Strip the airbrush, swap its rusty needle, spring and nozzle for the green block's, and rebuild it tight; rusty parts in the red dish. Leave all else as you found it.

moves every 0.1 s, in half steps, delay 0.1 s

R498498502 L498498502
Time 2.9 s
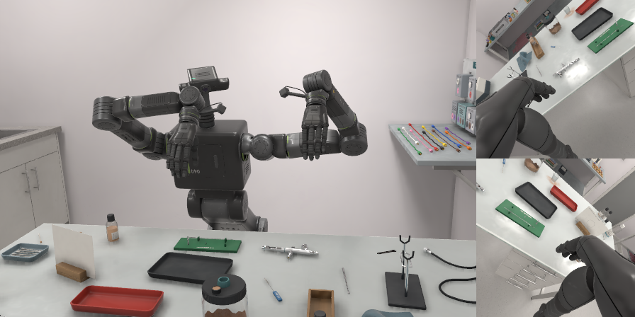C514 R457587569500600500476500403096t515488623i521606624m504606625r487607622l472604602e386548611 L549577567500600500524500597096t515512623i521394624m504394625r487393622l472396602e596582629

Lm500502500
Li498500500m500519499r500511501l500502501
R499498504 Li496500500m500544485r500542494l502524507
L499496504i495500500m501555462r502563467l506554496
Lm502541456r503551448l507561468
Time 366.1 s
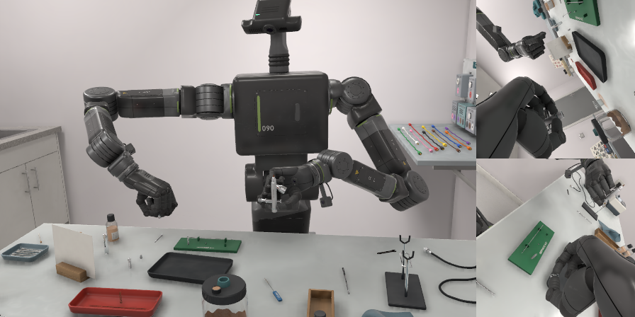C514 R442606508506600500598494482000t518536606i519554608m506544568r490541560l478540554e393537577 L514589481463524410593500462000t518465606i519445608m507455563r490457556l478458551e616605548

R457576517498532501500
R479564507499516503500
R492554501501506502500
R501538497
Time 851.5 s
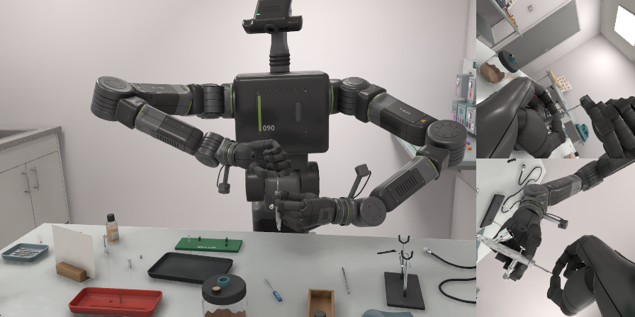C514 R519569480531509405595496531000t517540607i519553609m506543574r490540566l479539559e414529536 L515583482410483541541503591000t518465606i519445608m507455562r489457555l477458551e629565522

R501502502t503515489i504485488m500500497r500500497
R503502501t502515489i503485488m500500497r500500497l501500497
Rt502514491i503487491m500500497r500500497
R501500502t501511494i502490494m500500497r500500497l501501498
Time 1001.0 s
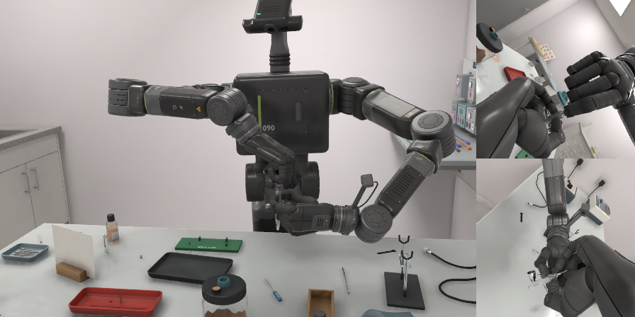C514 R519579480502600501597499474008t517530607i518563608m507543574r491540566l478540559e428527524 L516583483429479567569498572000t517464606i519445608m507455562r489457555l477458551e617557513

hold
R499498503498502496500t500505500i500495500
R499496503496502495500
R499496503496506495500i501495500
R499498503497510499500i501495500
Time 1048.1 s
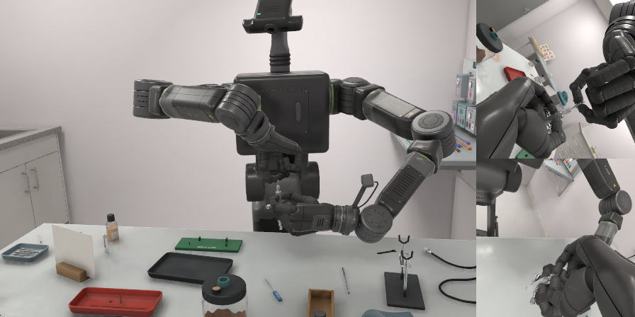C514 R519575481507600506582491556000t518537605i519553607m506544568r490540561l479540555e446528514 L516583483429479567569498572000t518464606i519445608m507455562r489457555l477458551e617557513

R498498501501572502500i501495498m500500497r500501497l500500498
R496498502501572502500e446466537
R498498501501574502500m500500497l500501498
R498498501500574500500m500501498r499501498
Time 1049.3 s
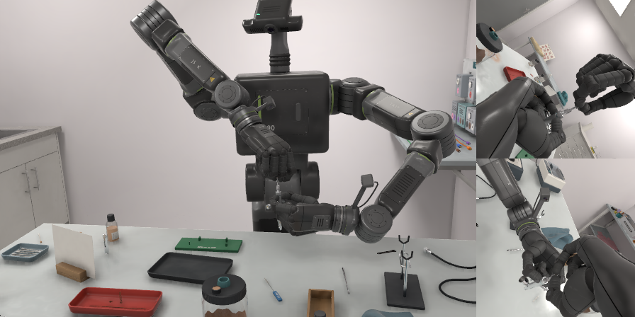C514 R518575480506600498566495425000t518536606i520553608m506545563r490542556l478541551e446484537 L516583483429479567569498572000t518464606i519445608m507455562r489457555l477458551e617557513

R497500503503542501500e514494498
R496500502500550500500e489518485
R496498502500560500500e486530473
R499498503501570502500e498534466
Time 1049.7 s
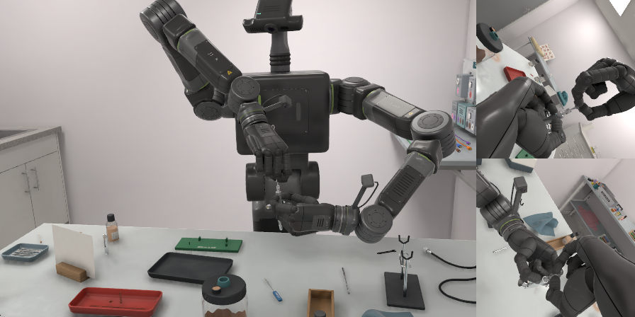C514 R517575480504600497538496407000t518536606i520553608m506545563r490542556l478541551e452480538 L516583483429479567569498572000t518464606i519445608m507455562r489457555l477458551e617557513

R502498504501572502500e513534461
R502500505501574502500e535524465
R500498504501574502500e546520466
R500498504502566504500e539528465
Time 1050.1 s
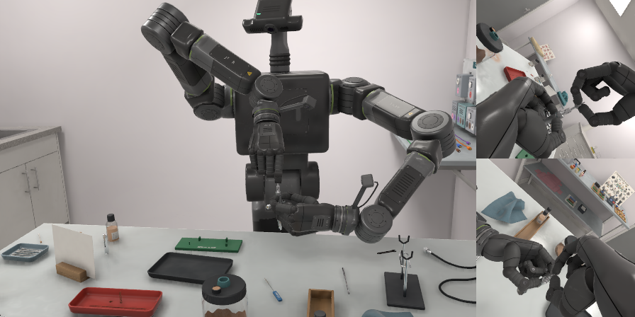C514 R517575481502600496487497401000t518536606i520553608m506545563r490542556l478541551e454486531 L516583483429479567569498572000t518464606i519445608m507455562r489457555l477458551e617557513

R500500504502554504500e525540463
R498500505501534502500
R497498503500514500500e505516487
R499498503500504500500
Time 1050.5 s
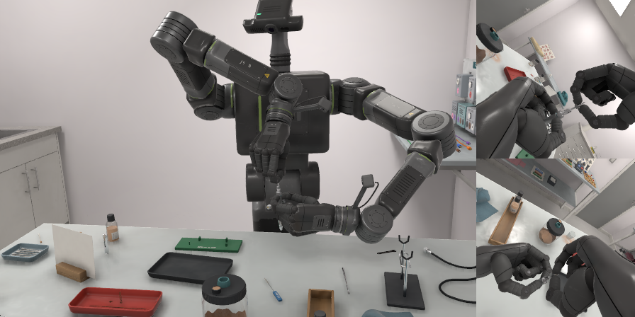C514 R517575481499600497456497410000t518536606i520553608m506545563r490542556l478541551e460492525 L516583483429478567569498572000t518464606i519445608m507455562r489457555l477458551e617557513

hold
hold
hold
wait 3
R500498500501498502500t501503499i500496498r500501500
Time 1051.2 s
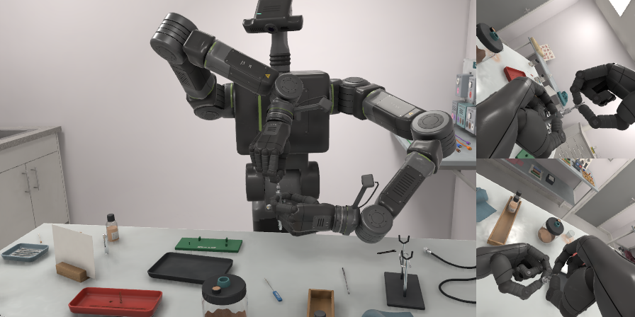C514 R517575481499600497455497411000t518537606i520553608m506545563r490542556l478541551e460493524 L516583483429479567569498572000t518464606i519445608m507455562r489457555l477458551e617557513

R500500500501494502500t500501500i500499500e492516492
R501500502501482502500t500499500i500501500r500499500e474526490
R499500503500466500500t500498500i500502500r500499500
R498498501499442498500t500497500i500503500
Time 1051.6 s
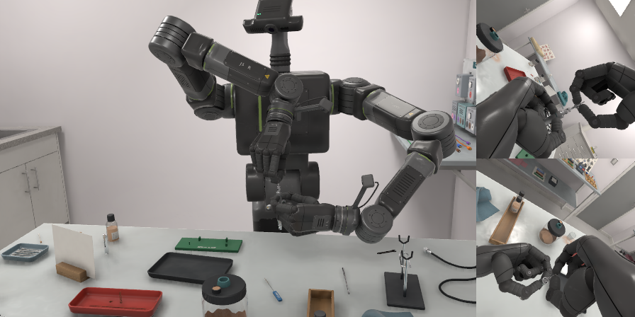C514 R517575481498600498460497408000t518536606i520553608m506545563r490542556l478541551e458495523 L516583483429478567569498572000t518464606i519445608m507455562r489457555l477458551e617557513

R498498501498422496500t500497500i500503500
R500498500500406496500t500495501i499507500m500499503r500499502l500499501e405528522
R499498498500400496500t500498501m500499507r500499504l500499503
R499496498498410496500m500498507l501497504
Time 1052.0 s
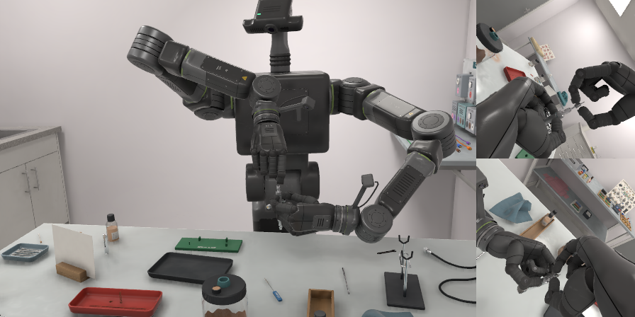C514 R518575480501600498511498401004t518532606i520558608m506545564r490541557l478541551e442500526 L516583483429479567569498572000t518464606i519445608m507455562r489457555l477458551e617557513

R500498500498420496500i499502500m500500506r500500506l501499505
R503496501498428496500m500500504
R504498500498430496500m500501503r500500504l500500502
R504496500498432496500m500500502l500500502e474568490
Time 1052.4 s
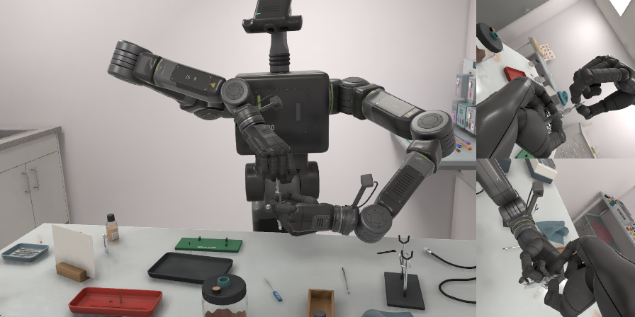C514 R518575480504600499565496424006t518532607i518562608m506543572r490540563l479539557e430507529 L516583483429479567569498572000t518464606i519445608m507455562r489457555l477458551e617557513

R503498501499432498500r500500502e482588479
R499500503499428498500l500500502
R501500502499420498500
R503498503499414498500
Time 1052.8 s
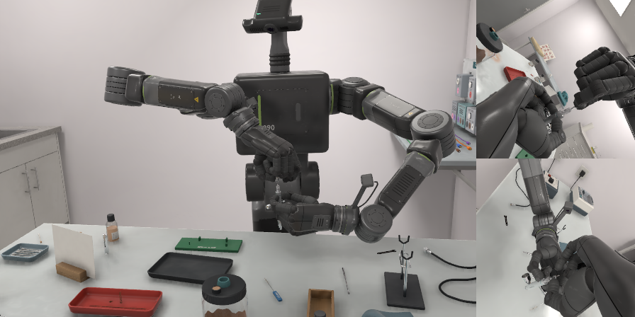C514 R518575480506600501593495463006t518532607i518562608m506543574r490540566l479539559e426522526 L516583483429479567569498572000t518464606i519445608m507455562r489457555l477458551e617557513

R504498505499404498500e554548459
R504498505498396496500
R504498505498392496500
R504498505499392498500e609512454
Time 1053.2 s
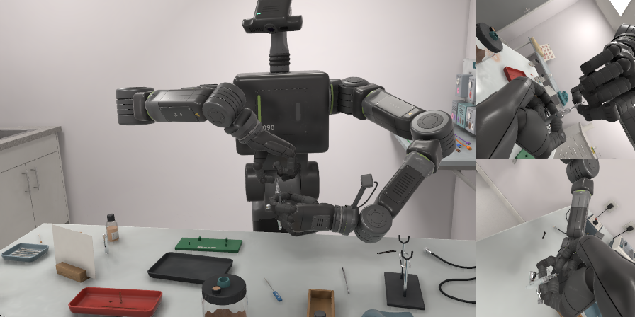C514 R519575480506600505596493529006t518532607i518562608m506543574r490540566l478539559e436533518 L516583483429479567569498572000t518464606i519445608m507455562r489457555l477458551e617557513

R503498507499392498500
R502498505499398498500
R501500506499416498500e597492481 Le497502499
R498498505498432501500e578476489
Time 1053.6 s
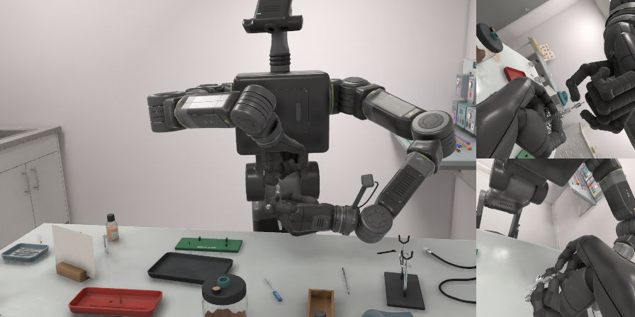C514 R519575481504600509550490586006t518532607i518562608m506543574r490540566l478539559e458536510 L516583483429479567569498572000t518464606i519445608m507455562r489457555l477458551e617557513

R498498505498438501500e570446500
R498498505498440501500e573424507
R497496503497442499500e576416514
R496496502497456499500e561440515
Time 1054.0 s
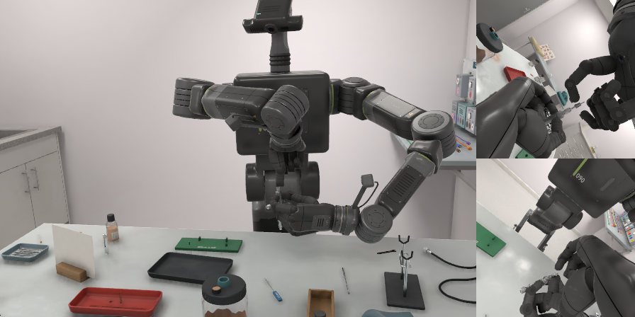C514 R519575482501600510505490599006t518532607i518562608m506543574r490540566l478539559e473526510 L516583483429479567569498572000t518464606i519445608m507455562r489457555l477458551e617557513

hold
hold
R495500502500500500500
hold
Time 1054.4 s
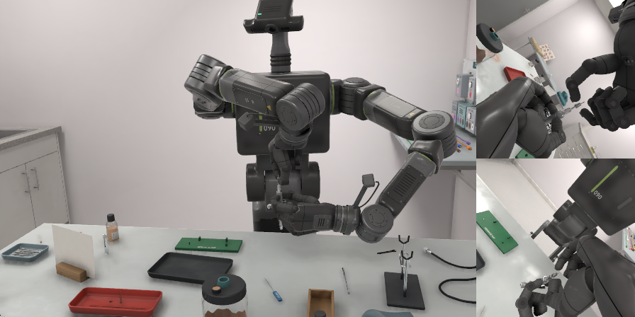C514 R519575482499600509486491599006t518532607i518562608m506543574r490540566l478539559e480518512 L517583483429479567569498572000t518464606i519445608m507455562r489457555l477458551e617557513

hold
R500498504500502500500t500502500i500498500
R499496503500504500500t500505500i500495500
R497496503500508500500i500495500
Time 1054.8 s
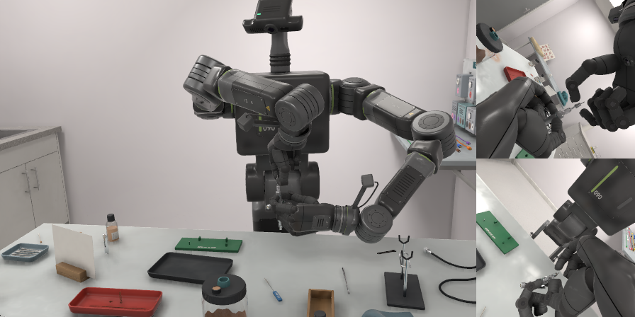C514 R519575482499600509486491599006t518532607i518562608m506543574r490540566l478539559e480518512 L516583483429479567569498572000t518464606i519445608m507455562r489457555l477458551e617557513

R497498503500512500500i501495500e485514496
R497498503500522500500i501495500
R496500502500534500500t500501500i501495500e466520493
R498498501500550500500t500502500i500495500
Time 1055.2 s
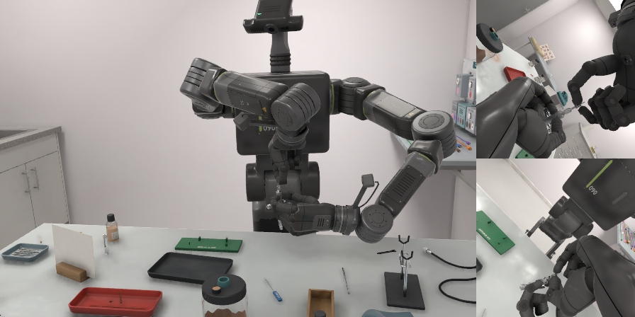C514 R519575482500600509495491599000t518536607i519556608m506543574r490540566l478539559e477519511 L516583483429479567569498572000t518464606i519445608m507455562r489457555l477458551e617557513

R498498501501564502500t500499499i500499499e432524499
R498498501501572502500t500501498i500498498m500500499r500500499l501500499e421530500
R496500502501574502500t501504496i501496496m500500497r500500497l501500497e412528508
R496498502500572500500e415524511
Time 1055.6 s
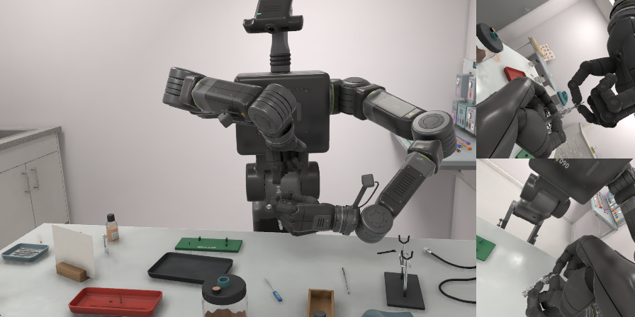C514 R519575481502600509537491593000t517536606i519553608m507543574r490540566l479539559e464524511 L516583483429479567569498572000t518464606i519445608m507455562r489457555l477458551e617557513

R498498501500572500500t501505498i501495498m500500497r500500497l501500497
R498496501501574502500m500500497r500500497l501500497
R498498501499574503500m500500497
R498498501499572503500m500500497r500500497l500500498
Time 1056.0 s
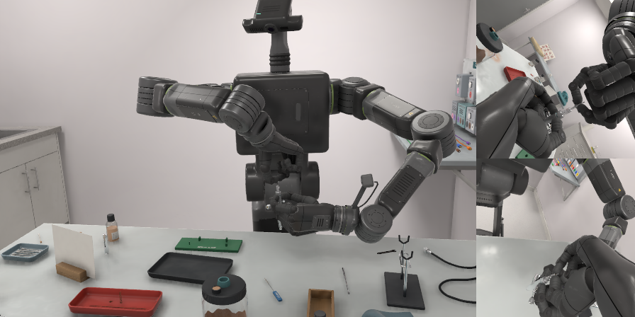C514 R519575481505600507579491561000t518536606i519553608m507544570r490540562l479539556e446526514 L516583483429479567569498572000t518464606i519445608m507455562r489457555l477458551e617557513

R498498501501574502500
R496498502500574500500m500500497r500501497l500501498e446466537
R496498502500572500500
R498498501499572503500m500500497r500501498
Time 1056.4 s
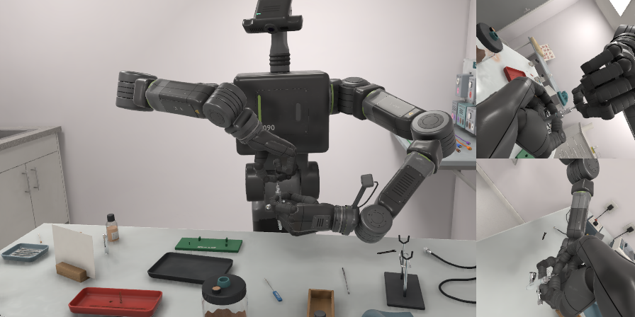C514 R519575480507600504599493514000t518536606i519553608m507544567r490540559l479539553e433522522 L516583483429479567569498572000t518464606i519445608m507455562r489457555l477458551e617557513

R499498503499574503500m500501498l500501499
R499498503501574502500e507408536
R502498504501572502500m500501499r499501499
R502498504501568502500
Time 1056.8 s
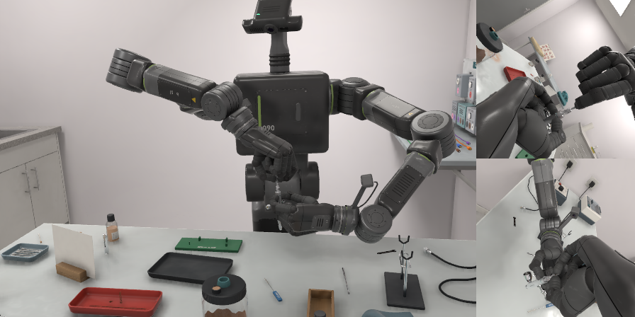C514 R518575480506600500593495463000t518537606i519553608m507544564r491541557l479541552e430508529 L516583483429479567569498572000t518464606i519445608m507455562r489457555l477458551e617557513

R502498504501564502500l500501499e619358546
R499498503501556502500r500501499e622382544
R499498503499544503500e585434528
R499500503500534500500e542474512
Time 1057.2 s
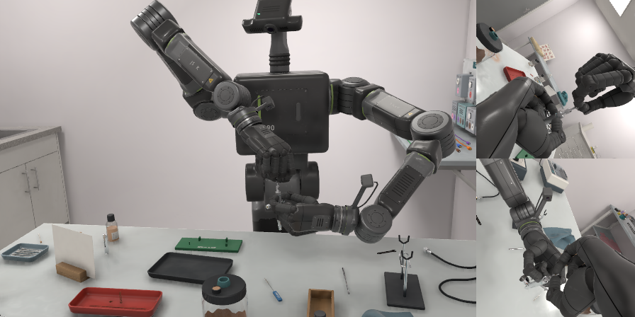C514 R518575480505600499567496426000t517537606i519553608m507545563r490542556l478542551e449482538 L516583483429478567569498572000t518464606i519445608m507455562r489457555l477458551e617557513

R496498502500532500500t501503498i501497498e519492503
R496498502500534500500t500502499i500498499m500500501r500500501l500499501e501506493
R499498503499546503500m500499502r500500502l500499502e490518483
R501498502499562503500m500499503r500499503l501499503e492528471
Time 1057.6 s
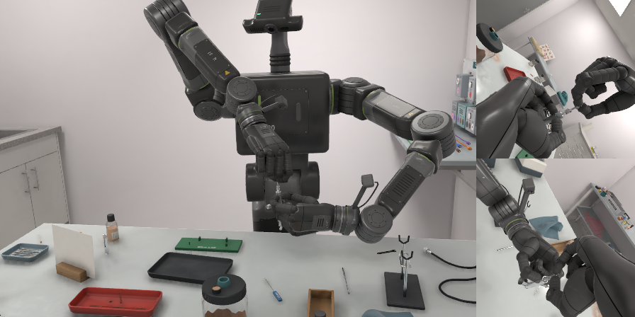C514 R517575480504600498548496412000t517537606i519553608m507545563r490542556l478542551e454479539 L516583483429479567569498572000t518464606i519445608m507455562r489457555l477458551e617557513

R502498504501572502500e504534463
R500498504501574502500t501503499i501497498l501500501e518532461
R500498504501574502500i501496498m500501499r500501499l500500499e534528463
R500498504499572503500t501504498m500501498r500501498l500501498e538532461
